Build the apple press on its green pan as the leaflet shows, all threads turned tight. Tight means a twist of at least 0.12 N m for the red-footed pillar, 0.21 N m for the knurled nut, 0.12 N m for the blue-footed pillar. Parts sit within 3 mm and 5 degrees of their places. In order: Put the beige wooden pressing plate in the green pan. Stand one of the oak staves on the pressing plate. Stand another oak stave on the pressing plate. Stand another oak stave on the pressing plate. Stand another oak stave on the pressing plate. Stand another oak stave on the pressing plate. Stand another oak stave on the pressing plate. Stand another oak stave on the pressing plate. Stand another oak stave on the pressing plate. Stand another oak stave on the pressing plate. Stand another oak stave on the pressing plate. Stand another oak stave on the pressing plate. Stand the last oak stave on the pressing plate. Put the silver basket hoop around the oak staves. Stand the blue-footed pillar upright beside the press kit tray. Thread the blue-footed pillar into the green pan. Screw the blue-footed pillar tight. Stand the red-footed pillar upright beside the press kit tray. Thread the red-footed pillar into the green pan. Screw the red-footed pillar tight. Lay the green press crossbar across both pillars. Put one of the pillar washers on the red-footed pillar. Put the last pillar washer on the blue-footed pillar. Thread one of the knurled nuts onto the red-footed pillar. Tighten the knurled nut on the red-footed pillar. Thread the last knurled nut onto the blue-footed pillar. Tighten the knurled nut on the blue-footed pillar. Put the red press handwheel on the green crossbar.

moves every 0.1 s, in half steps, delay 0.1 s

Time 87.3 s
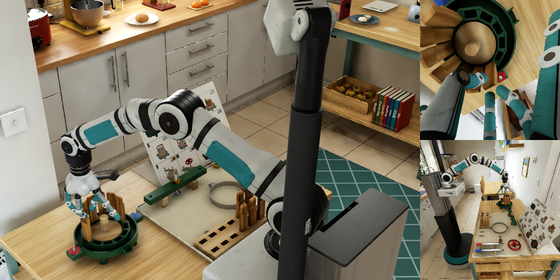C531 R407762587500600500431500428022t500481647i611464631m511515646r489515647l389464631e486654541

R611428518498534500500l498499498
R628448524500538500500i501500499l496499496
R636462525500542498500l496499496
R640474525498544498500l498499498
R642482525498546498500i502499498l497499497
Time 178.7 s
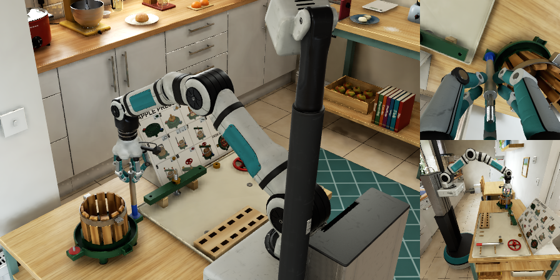C531 R437754620500600500407500463026t500479647i520494647m512517646r488517647l480494647e502646555

R502498498500396500500
R504498500500396500500
R504498500500396500500
R502498500502398500500
R502498498500398500500
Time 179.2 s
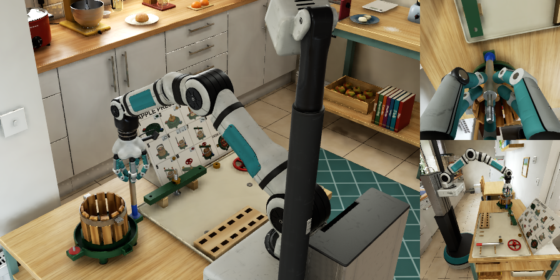C531 R438754620500600500478500403026t500479647i520494647m512517646r488517647l480494647e502646555

R502496498500396500500
R504498500500396502500
R504498500500426502500
R504498500500470500500
R502498500500494500500
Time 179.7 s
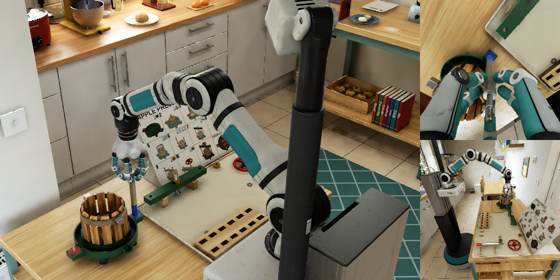C531 R438754620500600500555500416026t500479647i520494647m512517646r488517647l480494647e502646555

hold
Ri499500500r500499500l501500500
R504498498500502500500t500504500i496501500m498497500r502496500l504501500
R504498498500504500500t500505500i495502500m497496500r503496500l505501500
R502498500500508500500t500505500i495502500r503496500l505502500
R502498500500510500500t500501500i495502500m497496500r504496500l505502500
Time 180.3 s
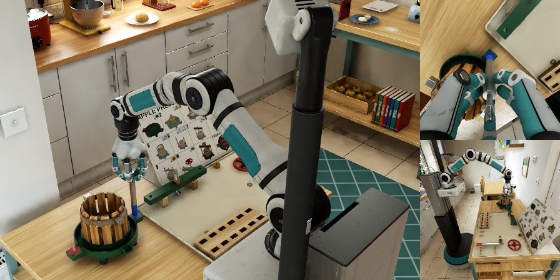C531 R438754620500600500555500416020t500482647i517494647m511515647r489514647l483494647e502646555

R504498498500516500500i499500500m497496500r500499500l500500499
R504498498500526500500t500504498i495502497m497496498r503495497l505501497
R502500500500554500500t500508496i490504494m495494495r505491494l510503494
R502498500500584500500t500510495i488505493m493492493r507489493l514503493
R502498500500602500500t500507496i491503494m495494495r505491494l511502494
